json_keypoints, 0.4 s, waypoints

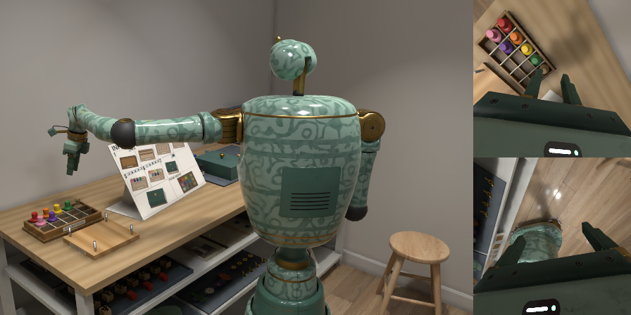R 351 -216 691, 0 0 -100, 0 -100 0, 110. L 231 786 1011, 3 23 -97, 99 -13 0, 36. Base. Camera -1296 355 1573, 94 -11 -32, -11 -99 2
{"right": {"points": [351.0, -215.3, 811.0, 350.7, -150.5, 690.9, 350.6, -280.5, 691.1]}, "left": {"points": [227.0, 758.7, 1128.2, 258.5, 782.1, 1011.4, 202.6, 789.3, 1011.3]}, "base": [0.0, 0.0, 0.000]}

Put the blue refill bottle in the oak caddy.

{"right": {"points": [351.0, -215.3, 811.0, 350.6, -150.4, 691.0, 350.6, -280.4, 691.1]}, "left": {"points": [356.0, 684.9, 1166.0, 388.1, 711.8, 1050.1, 332.3, 718.6, 1049.9]}, "base": [-0.1, 0.1, 0.000]}
